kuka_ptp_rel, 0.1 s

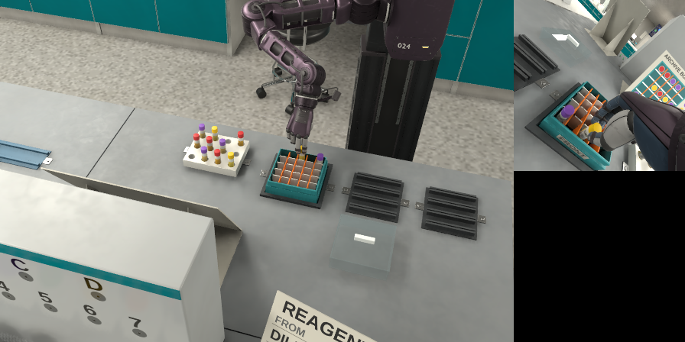R joints 69 81 -82 127 45 -64 67, 441 -306 83, 1 -1 -100, 98 -17 1, 10, tips 12 27 105, 20 50 105, 5 50 106, -8 36 47, -19 35 43. Torso joints 667. Base. Camera 1581 -300 1158, -69 -8 -72, -11 99 -1

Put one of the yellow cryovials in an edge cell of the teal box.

PTP_REL {A1 -0.50, A2 -0.16, A3 -0.23, A4 -0.26, A5 -0.68, A6 0.44, A7 0.36}
GRIP(0.0)
